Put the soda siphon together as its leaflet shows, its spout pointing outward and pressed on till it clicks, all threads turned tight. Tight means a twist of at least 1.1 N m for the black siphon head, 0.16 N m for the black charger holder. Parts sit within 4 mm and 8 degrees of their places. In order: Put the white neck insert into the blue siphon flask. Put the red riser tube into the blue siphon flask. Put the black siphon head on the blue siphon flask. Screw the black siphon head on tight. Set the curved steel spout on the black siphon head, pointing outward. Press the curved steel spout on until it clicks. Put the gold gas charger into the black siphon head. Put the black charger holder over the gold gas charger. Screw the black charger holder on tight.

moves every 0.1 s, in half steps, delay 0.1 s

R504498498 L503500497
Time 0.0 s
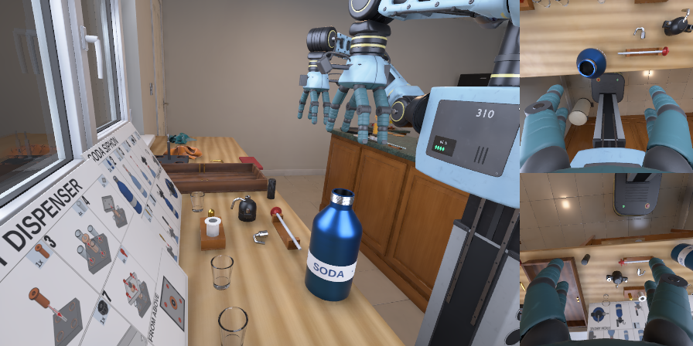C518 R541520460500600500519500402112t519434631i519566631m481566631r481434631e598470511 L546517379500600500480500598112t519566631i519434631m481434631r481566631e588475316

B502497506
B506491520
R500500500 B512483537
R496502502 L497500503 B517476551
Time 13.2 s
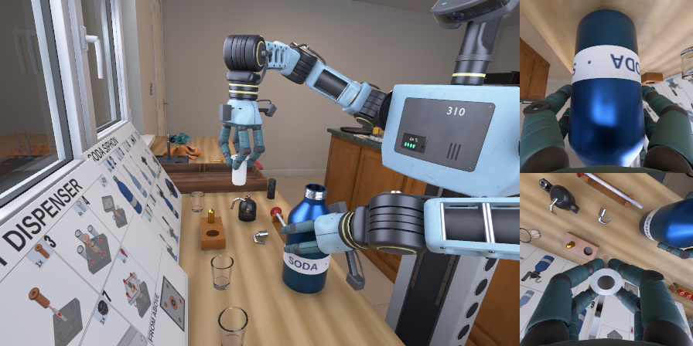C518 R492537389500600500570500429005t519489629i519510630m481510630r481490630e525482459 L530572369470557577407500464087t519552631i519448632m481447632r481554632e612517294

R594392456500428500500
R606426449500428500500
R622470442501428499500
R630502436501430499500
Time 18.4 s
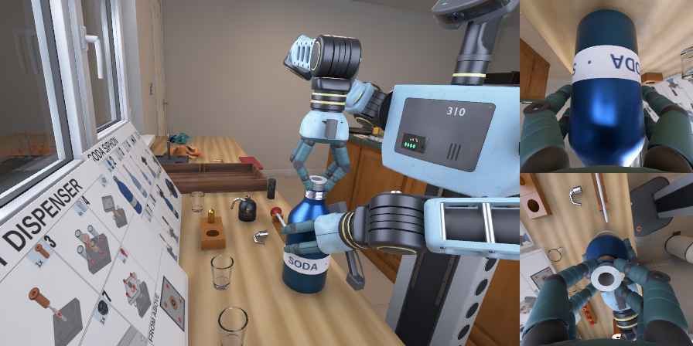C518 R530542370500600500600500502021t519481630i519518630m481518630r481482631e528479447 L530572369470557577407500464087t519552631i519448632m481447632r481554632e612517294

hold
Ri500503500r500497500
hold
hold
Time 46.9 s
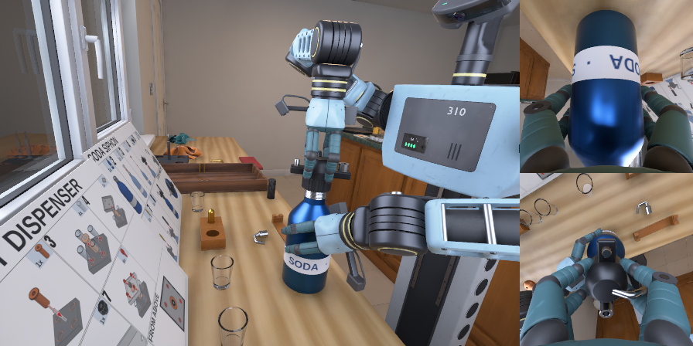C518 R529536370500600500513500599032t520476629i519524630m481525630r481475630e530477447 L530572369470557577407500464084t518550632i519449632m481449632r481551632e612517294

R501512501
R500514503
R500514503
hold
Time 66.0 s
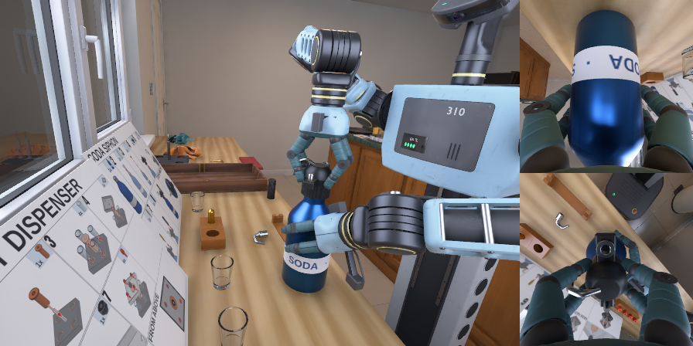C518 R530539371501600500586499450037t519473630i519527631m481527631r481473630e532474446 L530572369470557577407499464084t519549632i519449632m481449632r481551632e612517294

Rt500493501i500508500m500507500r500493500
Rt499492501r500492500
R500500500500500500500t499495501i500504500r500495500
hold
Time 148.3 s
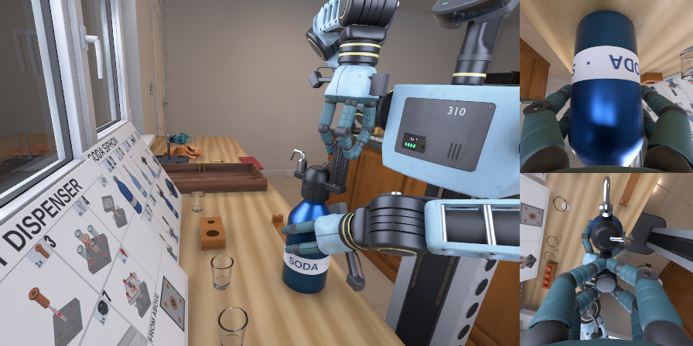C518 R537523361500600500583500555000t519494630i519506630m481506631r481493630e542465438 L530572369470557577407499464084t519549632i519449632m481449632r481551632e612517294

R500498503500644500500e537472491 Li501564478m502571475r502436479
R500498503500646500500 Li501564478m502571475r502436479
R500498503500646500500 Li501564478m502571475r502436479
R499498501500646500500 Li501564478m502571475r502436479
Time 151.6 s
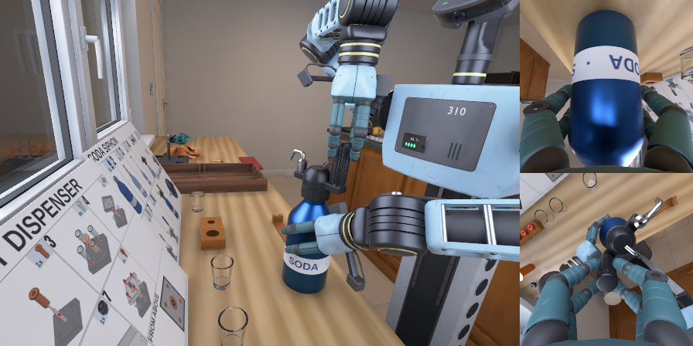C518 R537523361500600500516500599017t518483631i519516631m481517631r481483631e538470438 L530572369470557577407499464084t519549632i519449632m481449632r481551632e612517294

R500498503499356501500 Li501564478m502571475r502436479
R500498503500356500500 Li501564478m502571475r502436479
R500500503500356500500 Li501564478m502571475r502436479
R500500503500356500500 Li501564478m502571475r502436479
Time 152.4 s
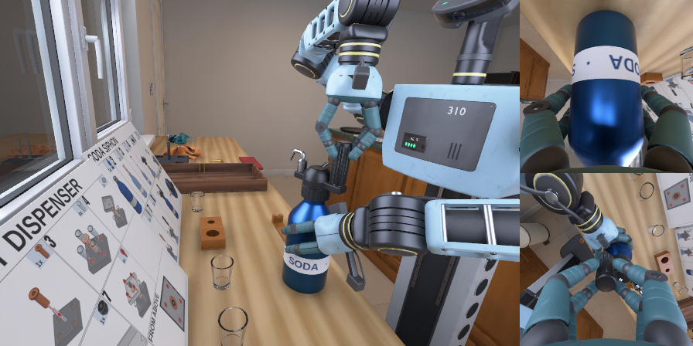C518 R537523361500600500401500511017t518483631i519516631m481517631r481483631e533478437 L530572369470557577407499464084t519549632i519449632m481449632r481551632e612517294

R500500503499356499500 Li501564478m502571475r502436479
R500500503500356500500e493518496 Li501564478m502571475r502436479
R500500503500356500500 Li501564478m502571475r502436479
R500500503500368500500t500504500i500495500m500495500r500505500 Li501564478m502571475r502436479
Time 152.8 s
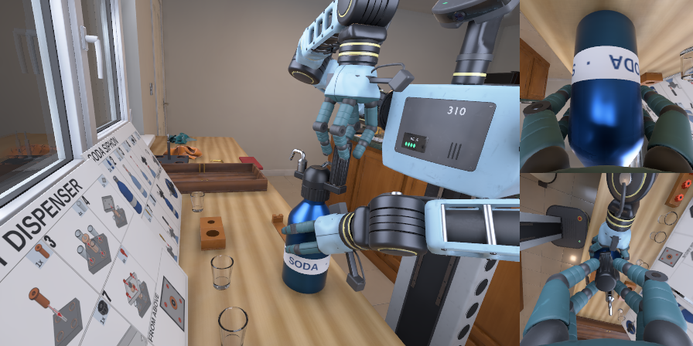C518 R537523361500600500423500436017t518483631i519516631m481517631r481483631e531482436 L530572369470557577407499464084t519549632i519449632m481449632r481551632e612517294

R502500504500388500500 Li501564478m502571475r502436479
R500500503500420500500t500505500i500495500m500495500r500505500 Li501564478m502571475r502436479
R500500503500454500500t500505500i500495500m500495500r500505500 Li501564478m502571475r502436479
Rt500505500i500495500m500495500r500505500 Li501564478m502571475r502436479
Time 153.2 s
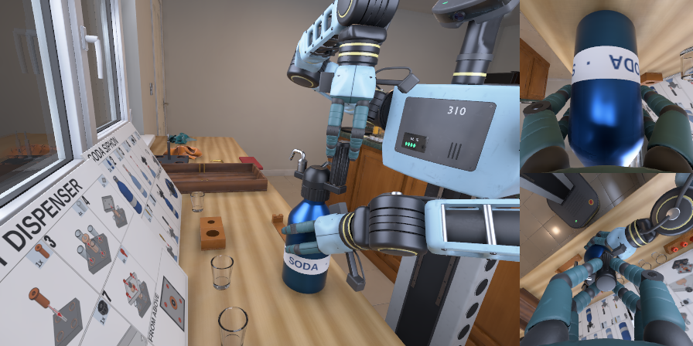C518 R537523361500600500472500404008t518488631i519512631m481512631r481488631e530485436 L530572369470557577407499464084t519549632i519449632m481449632r481551632e612517294

Rt500505500i500495500m500495500r500505500 Li501564478m502571475r502436479
Rt500505500i500500499m500494500r500500499 Li501564478m502571475r502436479
Rt500502499i500497499m500498499r500502499 Li501564478m502571475r502436479
R501500501500504500500t500504498i500492497m500494497r500507497 Li501564478m502571475r502436479
R501500501500522500500t500507496i500487495m500489494r500512495 Li501564478m502571475r502436479
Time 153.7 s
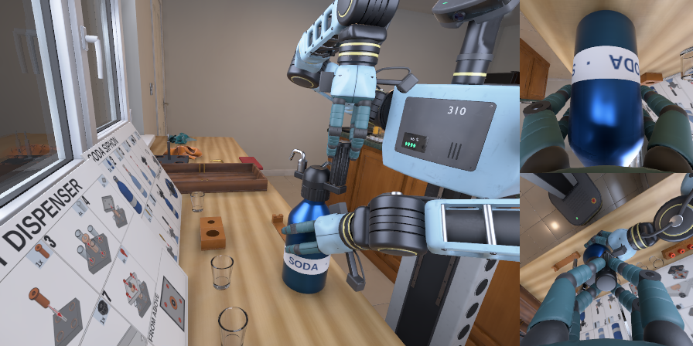C518 R537523361500600500477500403003t519491632i519510631m481508632r481489631e530485436 L530572369470557577407499464084t519549632i519449632m481449632r481551632e612517294

R500500503500548500500t500509496i500485494m500487494r500515494 Li501564478m502571475r502436479
R500498503500582500500t500505498i500491496m500492496r500510496 Li501564478m502571475r502436479
R500498503500612500500 Li501564478m502571475r502436479
R500498503500632500500e510478504 Li501564478m502571475r502436479
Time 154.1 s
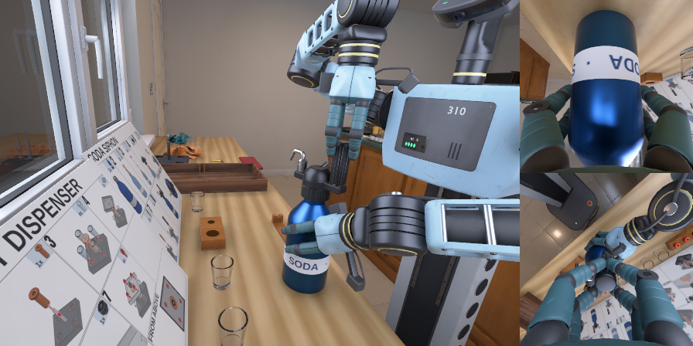C518 R537524361500600500456500410000t519493630i519507631m481506630r481492631e530484436 L530572369470557577407499464084t519549632i519449632m481449632r481551632e612517294

R500498503500640500500t499506498i500491496m500491496r500510496 Li501564478m502571475r502436479
R500498503500644500500t499507497i500490495m500490495r500511495 Li501564478m502571475r502436479
R500498503500644500500i500489494m500488494r500512494 Li501564478m502571475r502436479
R501498501499644501500 Li501564478m502571475r502436479
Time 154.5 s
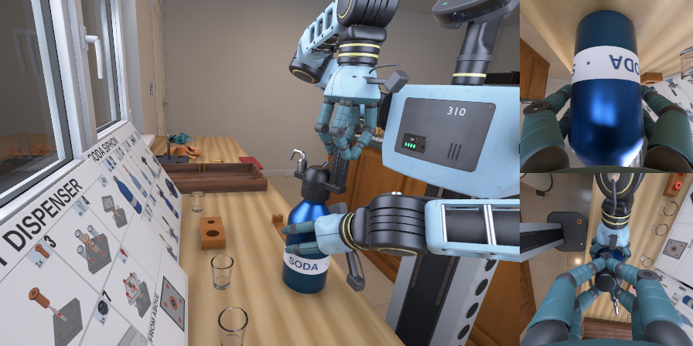C518 R537524361500600500407500464000t519493631i519507631m481506630r481492631e531481436 L530572369470557577407499464084t519549632i519449632m481449632r481551632e612517294

R501498501499646501500e513474504 Li501564478m502571475r502436479
R501498501499646501500 Li501564478m502571475r502436479
R501498501500646500500 Li501564478m502571475r502436479
R501498501500644500500 Li501564478m502571475r502436479
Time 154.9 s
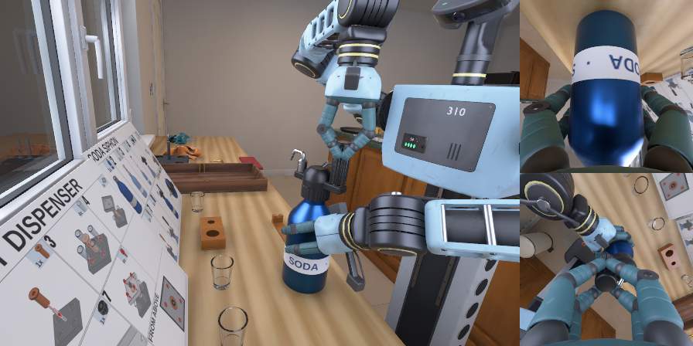C518 R537524361500600500410500543000t519493630i519506630m481506630r481493630e533477437 L530572369470557577407500464084t519549632i519449632m481449632r481551632e612517294

R500498503500644500500 Li501564478m502571475r502436479
R500498503500644500500e517472502 Li501564478m502571475r502436479
R500498503500646500500 Li501564478m502571475r502436479
R500498503500646500500 Li501564478m502571475r502436479
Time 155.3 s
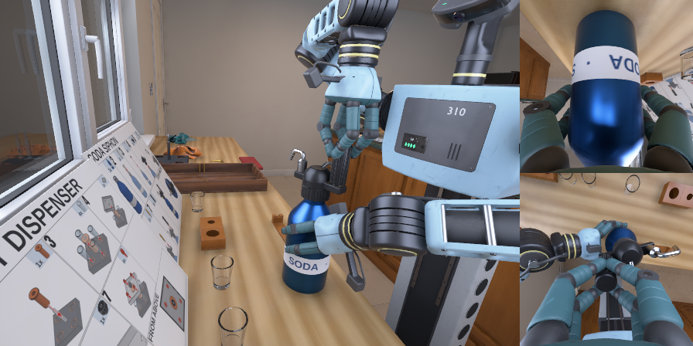C518 R537524361500600500468500595000t519493630i519507630m481506630r481493630e535474438 L530572369470557577407500464084t519549632i519449632m481449632r481551632e612517294

R500498503500646500500 Li501564478m502571475r502436479
R500498503500644500500 Li501564478m502571475r502436479
R500498503500644500500e528470496 Li501564478m502571475r502436479
R501498501500646500500 Li501564478m502571475r502436479
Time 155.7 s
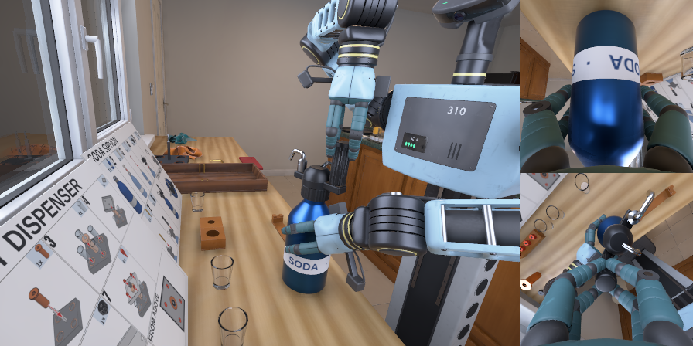C518 R537524361500600500547500589000t519493630i519507630m481506630r481493630e538469438 L530572369470557577407500464084t519549632i519449632m481449632r481551632e612517294

R501498501501646501500 Li501564478m502571475r502436479
R500498503500646500500 Li501564478m502571475r502436479
R499498501500644500500 Li501564478m502571475r502436479
R500498503500644500500 Li501564478m502571475r502436479
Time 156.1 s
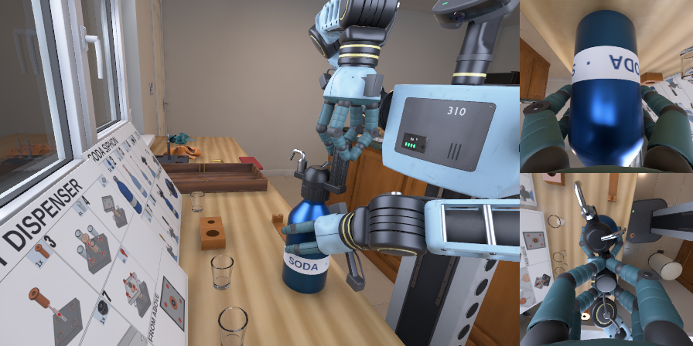C518 R537524361500600500596500527000t519493630i519507630m481506630r481493630e543464438 L530572369470557577407500464084t519549632i519449632m481449632r481551632e612517294

R500498503500644500500 Li501564478m502571475r502436479
R500498503500646500500e542474488 Li501564478m502571475r502436479
R500498503500642500500 Li501564478m502571475r502436479
R500498503500622500500 Li501564478m502571475r502436479
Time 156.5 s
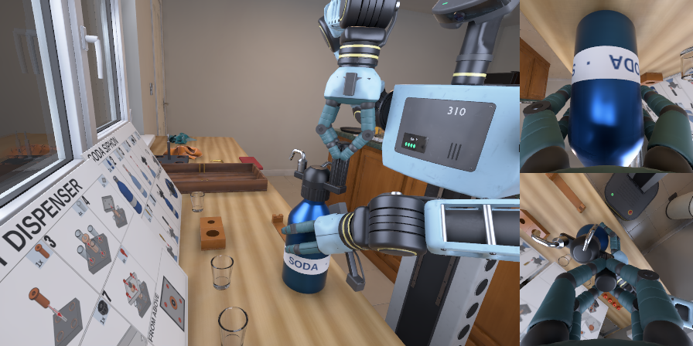C518 R537524361500600500586500450000t519493630i519507630m481506630r481493630e548460437 L530572369470557577407499464084t519549632i519449632m481449632r481551632e612517294

R500498503500598500500t500505498i500492497m500491496r500509497 Li501564478m502571475r502436479
R500496503500562500500t500502499i500497499m500497499r500503499 Li501564478m502571475r502436479
Rt500499500i500501500m500501500r500499500 Li501564478m502571475r502436479
Rt500497500i500503500m500503500r500497500 Li501564478m502571475r502436479
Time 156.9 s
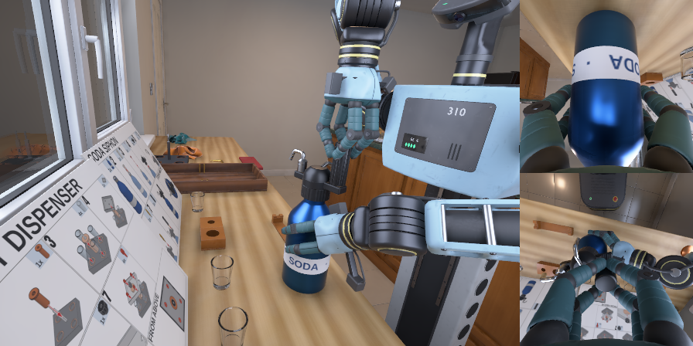C518 R537524361500600500543500410000t519493630i519507631m481507631r481492631e554457435 L530572369470557577407499464084t519549632i519449632m481449632r481551632e612517294

R500498503t500495500i500505500m500505500r500495500 Li501564478m502571475r502436479
Rt499492500i500508500m500509500r500491500 Li501564478m502571475r502436479
Rt499491500i500509500m500510500r500491500 Li501564478m502571475r502436479
Rt499495500i500506500m500506500r500495500 Li501564478m502571475r502436479
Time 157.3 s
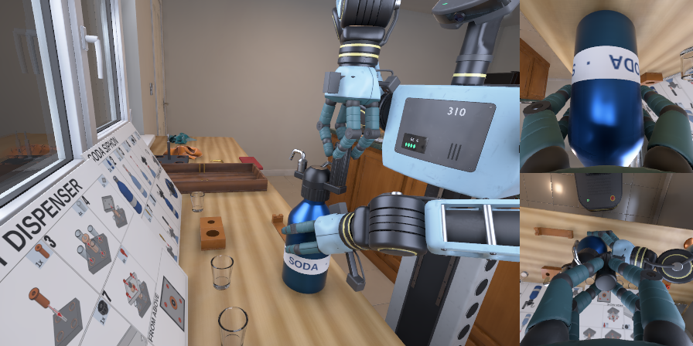C518 R537524361500600500539500408009t519487631i519512631m481512631r481487631e554457435 L530572369470557577407499464084t519549632i519449632m481449632r481551632e612517294

Rt500499500i500502500m500502500r500499500 Li501564478m502571475r502436479
Rm500499500 Li501564478m502571475r502436479
R500500503500496500500 Li501564478m502571475r502436479
R500500503500476500500 Li501564478m502571475r502436479
R500500503500450500500 Li501564478m502571475r502436479
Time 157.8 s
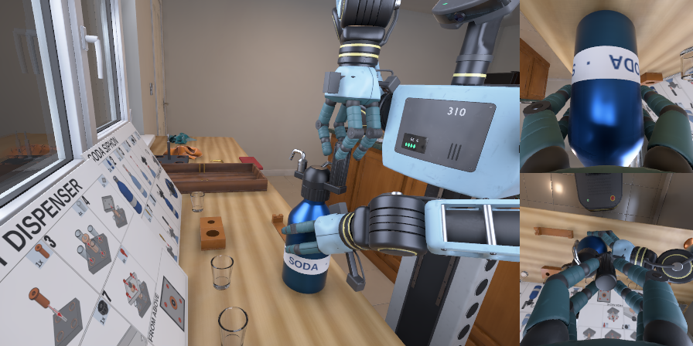C518 R537524361500600500539500408018t519483631i519517631m481517631r481483631e554457435 L530572369470557577407499464084t519549632i519449632m481449632r481551632e612517294

R500500503500414500500 Li501564478m502571475r502436479
R500500503500382500500 Li501564478m502571475r502436479
R499500504500362500500 Li501564478m502571475r502436479
R500500503500352500500 Li501564478m502571475r502436479
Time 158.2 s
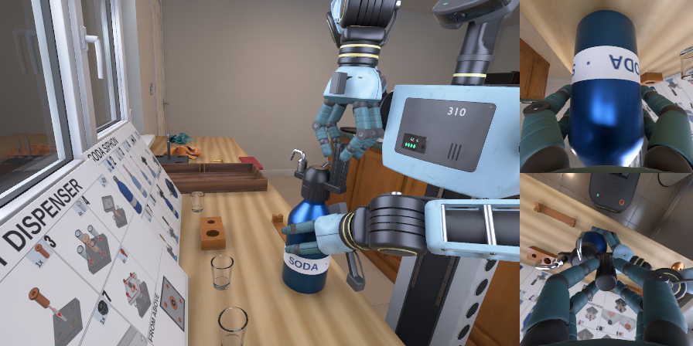C518 R537524361500600500572500431018t519483631i519517631m481516631r481483631e551459436 L530572369470557577407499464084t519549632i519449632m481449632r481551632e612517294

R500498503500348500500e463526507 Li501564478m502571475r502436479
R500498503500348500500 Li501564478m502571475r502436479
R500498503500348500500 Li501564478m502571475r502436479
R500500503500348500500 Li501564478m502571475r502436479
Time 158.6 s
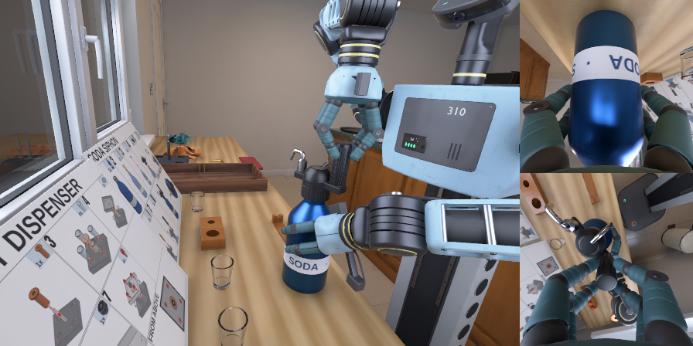C518 R537524361500600500600500507018t519483631i519517631m481516631r481483631e544463437 L530572369470557577407499464084t519549632i519449632m481449632r481551632e612517294

R500500503499346499500 Li501564478m502571475r502436479
R500500503499346499500e475530501 Li501564478m502571475r502436479
R500500503499346499500 Li501564478m502571475r502436479
R500500503500348500500 Li501564478m502571475r502436479
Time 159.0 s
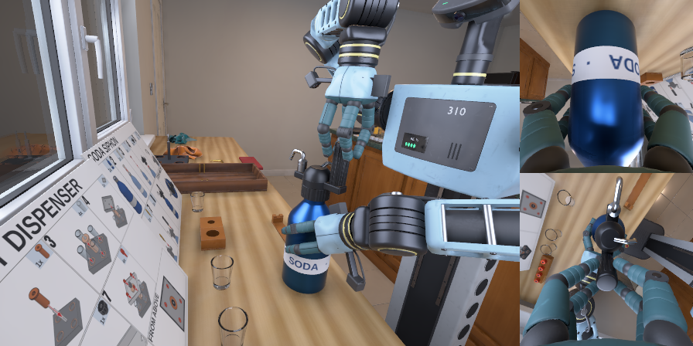C518 R537524361500600500560500580018t519483631i519517631m481516631r481483631e539468438 L530572369470557577407499464084t519549632i519449632m481449632r481551632e612517294

R500500503500348500500 Li501564478m502571475r502436479
R500500503499348501500 Li501564478m502571475r502436479
R500500503500348500500e482526499 Li501564478m502571475r502436479
R500500503500346500500 Li501564478m502571475r502436479
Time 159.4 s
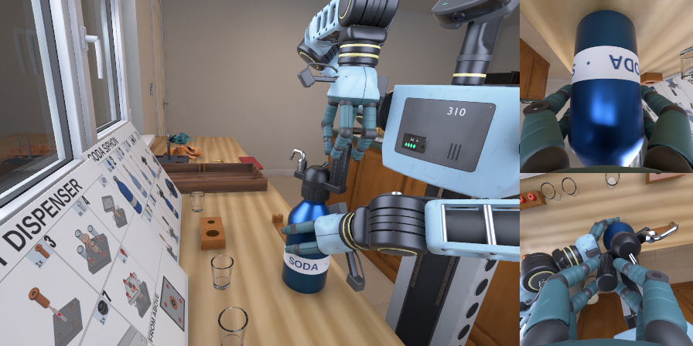C518 R537524361500600500480500598018t519483631i519517631m481516631r481483631e536473438 L530572369470557577407499464084t519549632i519449632m481449632r481551632e612517294

R500500503500346500500 Li501564478m502571475r502436479
R500498503499346499500 Li501564478m502571475r502436479
R500500503499348499500 Li501564478m502571475r502436479
R500500503500348500500e490524496 Li501564478m502571475r502436479
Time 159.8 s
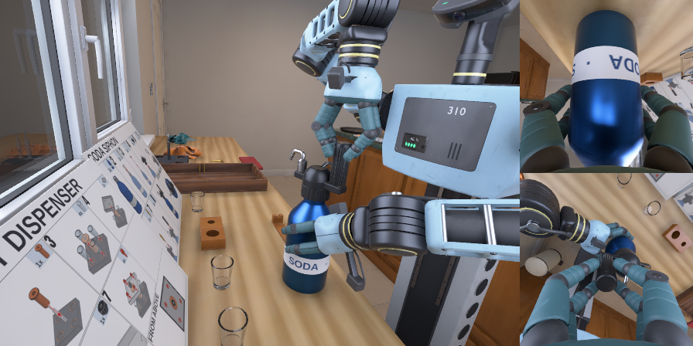C518 R537524361500600500413500549018t519483631i519517631m481516631r481483631e533477437 L530572369470557577407499464084t519549632i519449632m481449632r481551632e612517294

R500500503500348500500 Li501564478m502571475r502436479
R501500501500346500500 Li501564478m502571475r502436479
R501500501500346500500 Li501564478m502571475r502436479
R500500503500350500500t500504500i500496500m500496500r500505500 Li501564478m502571475r502436479
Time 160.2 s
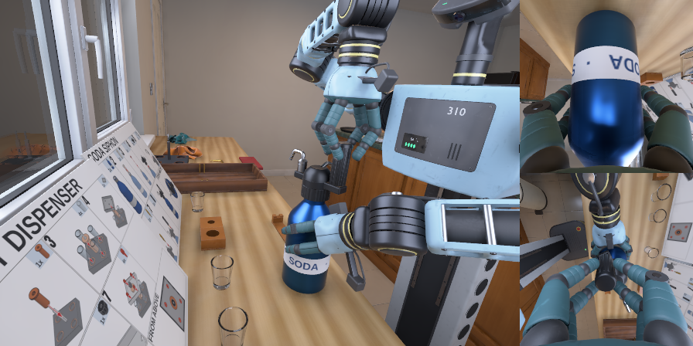C518 R537524361500600500406500467018t519483631i519517631m481516631r481483631e531481437 L530572369470557577407499464084t519549632i519449632m481449632r481551632e612517294

R500500503500370500500 Li501564478m502571475r502436479
R500498503500398500500t500504500i500496500m500496500e497510497 Li501564478m502571475r502436479
R500500503500434500500t500504500i500496500m500496500r500505500 Li501564478m502571475r502436479
Rt500504500i500496500m500496500r500505500 Li501564478m502571475r502436479
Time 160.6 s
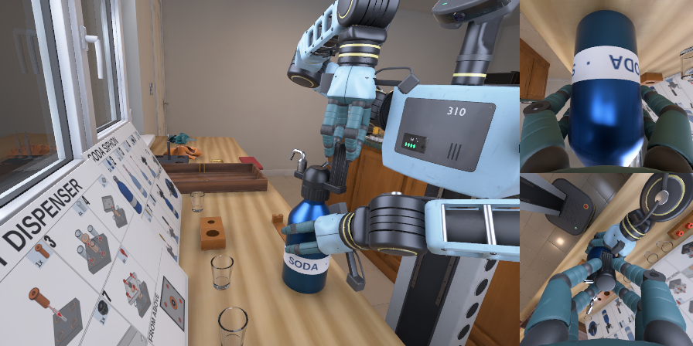C518 R537524361500600500454500411011t519487631i519513631m481513631r481487631e530485436 L530572369470557577407499464084t519549632i519449632m481449632r481551632e612517294

Rt500499500i500496500m500496500r500501500 Li502564478m502571475r502436479
Ri500495500m500496500r500499500 Li502564478m502571475r502436479
Rt500501499i500498499m500498499r500503498 Li502564478m502571475r502436479
Rt500506498i500495497m500495497r500509496 Li502564478m502571475r502436479
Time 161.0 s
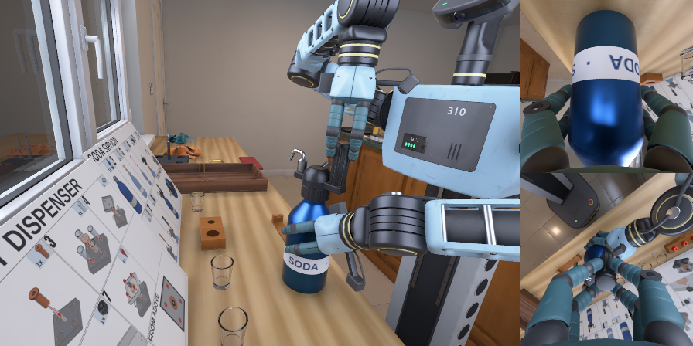C518 R537524361500600500467500405006t519488631i519510631m481509631r481488631e530485436 L530572369470557577407499464084t519549632i519449632m481449632r481551632e612517294

R502500504500512500500t500510497i500491495m500491495r500514494 Li502564478m502571475r502436479
R502500504500536500500i500489495m500489495r500513495 Li502564478m502571475r502436479
R500498503500566500500 Li502564478m502571475r502436479
R501498501500596500500i500490496m500490496r500510496 Li502564478m502571475r502436479
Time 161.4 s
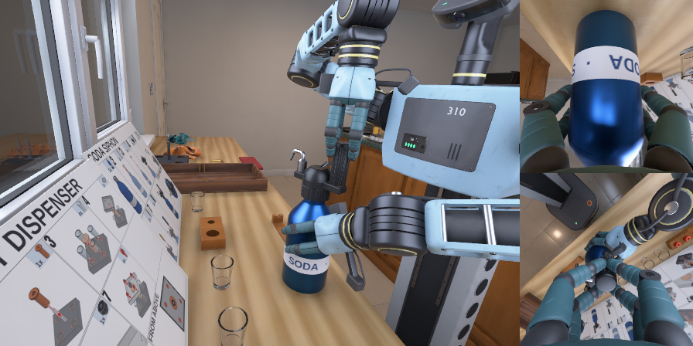C518 R537524361500600500458500409000t519493629i519507630m481507630r481494629e530485436 L530572369470557577407499464084t519549632i519449632m481449632r481551632e612517294

R501498501500616500500t499502499i500494498m500494498r500506498 Li502564478m502571475r502436479
R500498503500628500500t499503499i500493497m500493497r500507497 Li502564478m502571475r502436479
R500498503500632500500t499504498i500492496m500492496r500509496e509478505 Li502564478m502571475r502436479
R500498503499634501500t500505498i500491496m500490496r500510496 Li502564478m502571475r502436479
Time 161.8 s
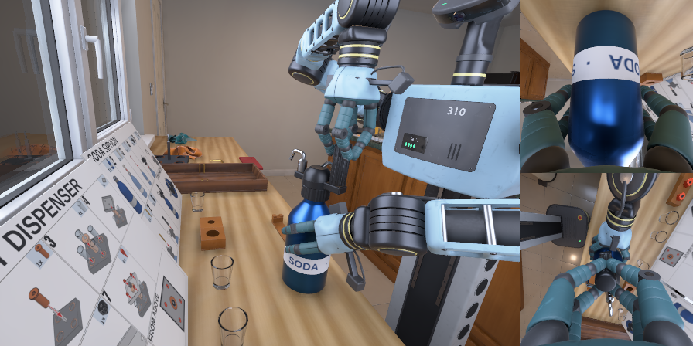C518 R537524361500600500412500452000t519493630i519507630m481507630r481493630e531483436 L530572369470557577407499464084t519549632i519449632m481449632r481551632e612517294

R501498501499634501500i500490495m500490495r500511495 Li502564478m502571475r502436479
R501498501499636501500t500506498 Li502564478m502571475r502436479
R501498501500636500500 Li502564478m502571475r502436479
R501498501500634500500e513476504 Li502564478m502571475r502436479
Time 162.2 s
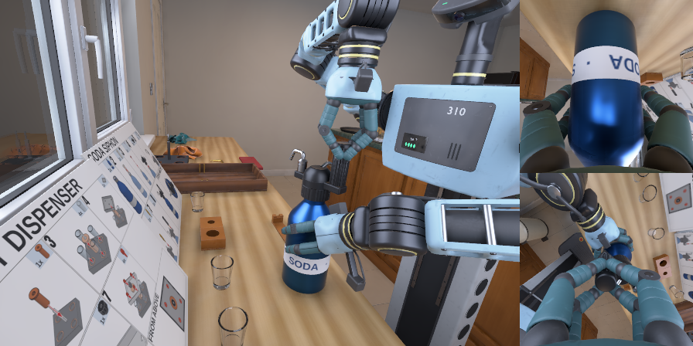C518 R537524361500600500403500525000t519493630i519507630m481507630r481494630e532479437 L530572369470557577407499464084t519549632i519449632m481449632r481551632e612517294

R500498503500634500500 Li502564478m502571475r502436479
R500498503499634501500 Li502564478m502571475r502436479
R500498503499636501500 Li502564478m502571475r502436479
R501498501500636500500 Li502564478m502571475r502436479
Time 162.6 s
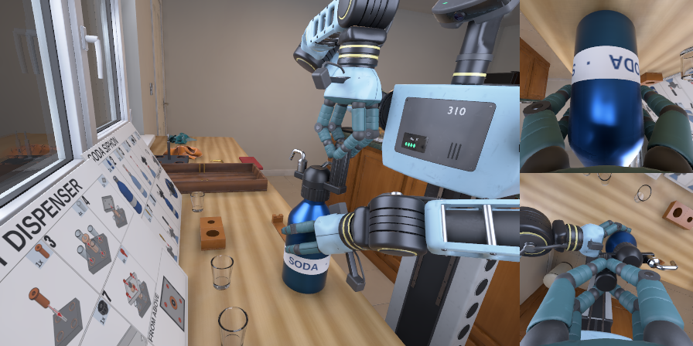C518 R537524361500600500446500584000t519494630i519507630m481507630r481494630e534475437 L530572369470557577407500464084t519549632i519449632m481449632r481551632e612517294

R501498501500636500500e518476501 Li502564478m502571475r502436479
R501498501500634500500 Li502564478m502571475r502436479
R500498503500632500500 Li502564478m502571475r502436479
R500498503500630500500 Li502564478m502571475r502436479
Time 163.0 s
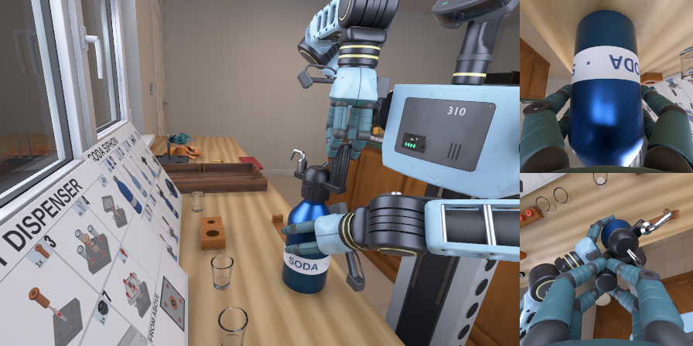C518 R537524361500600500518500598000t519494630i519507630m481506629r481495630e537472438 L530572369470557577407499464084t519549632i519449632m481449632r481551632e612517294

R500498503500626500500 Li502564478m502571475r502436479
R500498503500620500500e524474498 Li502564478m502571475r502436479
R500498503500614500500 Li502564478m502571475r502436479
R500498503500608500500 Li502564478m502571475r502436479
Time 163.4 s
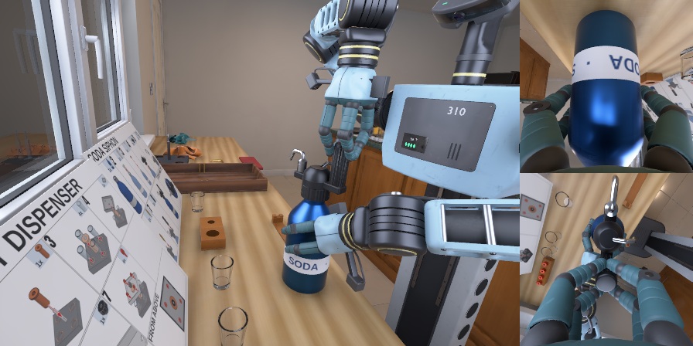C518 R537524361500600500577500564000t519494630i519507630m481506629r481495630e540468438 L530572369470557577407499464084t519549632i519449632m481449632r481551632e612517294

R500498503500604500500t499504498i500492497m500492497r500507497 Li502564478m502571475r502436479
R500498503500600500500t499505498i500491496m500491496r500508496 Li502564478m502571475r502436479
R500498503500596500500i500490496m500490496 Li502564478m502571475r502436479
R500496503500592500500 Li502564478m502571475r502436479
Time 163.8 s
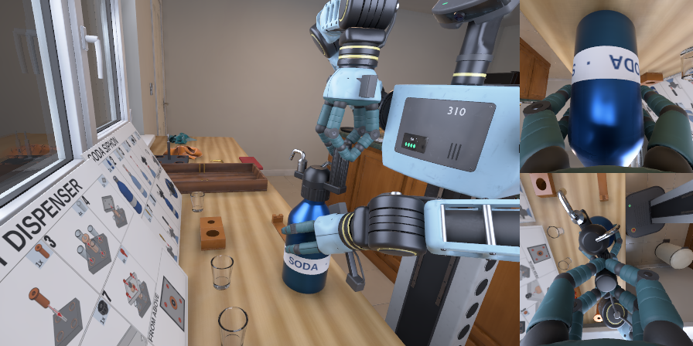C518 R537524361500600500599500512000t519492630i519505629m481507630r481498629e543464438 L530572369470557577407500464084t519549632i519449632m481449632r481551632e612517294

R500496503500588500500t499507497r500506497 Li502564478m502571475r502436479
R500496503500584500500 Li502564478m502571475r502436479
R500496503500568500500 Li502564478m502571475r502436479
Rt500508497m500485493 Li502564478m502571475r502436479
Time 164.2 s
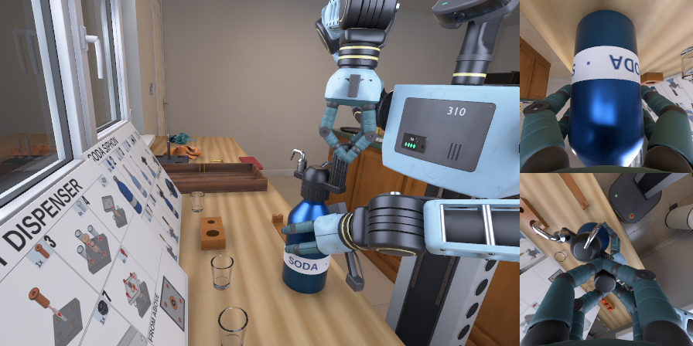C518 R537525361501600500594500465000t519492630i519500628m481511632r481501627e546462437 L530572369471557577407500464084t519549632i519449632m481449632r481551632e612517294

R500494503499522501500r500503498 Li502564478m502571475r502436479
Li502564478m502571475r502436479
Rm500483492 Li502564478m502571475r502436479
Rt499509496 Li502564478m502571475r502436479
